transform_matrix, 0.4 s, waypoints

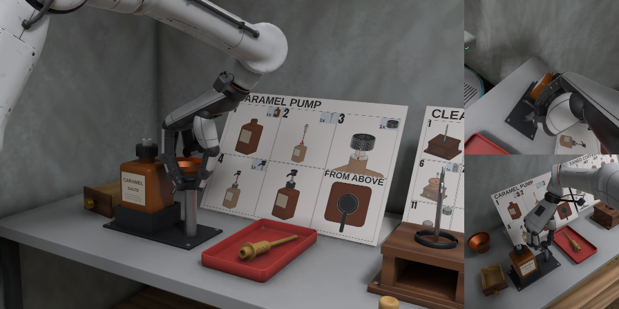R 582 -87 120, 0 -1 -100, 9 100 -1, 18, tips 22 45 176, 34 84 177, 8 86 178, -14 57 84, -30 58 76. Camera -331 -547 400, 90 37 -22, 38 -92 2
matrix: -0.996 0.093 0.003 0.582 0.093 0.996 -0.007 -0.087 -0.004 -0.007 -1.000 0.120; gripper: 0.018; thumb: 0.022 0.045 0.176; index: 0.034 0.084 0.177; middle: 0.008 0.086 0.178; ring: -0.014 0.057 0.084; little: -0.030 0.058 0.076

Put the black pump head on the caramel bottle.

matrix: -0.995 0.098 0.003 0.582 0.098 0.995 -0.008 -0.087 -0.004 -0.007 -1.000 0.170; gripper: 0.004; thumb: 0.023 0.061 0.171; index: 0.032 0.077 0.175; middle: 0.008 0.076 0.174; ring: -0.014 0.060 0.080; little: -0.031 0.059 0.072
